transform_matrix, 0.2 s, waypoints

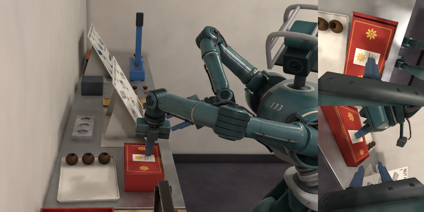R 444 -79 1038, 91 -1 -42, 42 -1 91, 40. L 532 17 968, 9 -18 -98, -100 0 -10, 0. Base. Camera 660 1391 1633, -11 -93 -34, -99 10 5
right matrix: 0.014 0.424 0.906 0.444 1.000 -0.011 -0.011 -0.079 0.005 0.906 -0.424 1.038; gripper: 0.040
left matrix: -0.022 -0.995 0.094 0.532 -0.983 0.004 -0.183 0.017 0.182 -0.096 -0.979 0.968; gripper: 0.000
base: 0.000 0.000 0.000

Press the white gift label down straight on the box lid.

right matrix: 0.015 0.424 0.905 0.444 1.000 -0.012 -0.011 -0.078 0.006 0.905 -0.425 1.039
left matrix: -0.021 -0.995 0.093 0.522 -0.983 0.004 -0.184 0.019 0.183 -0.095 -0.979 0.958
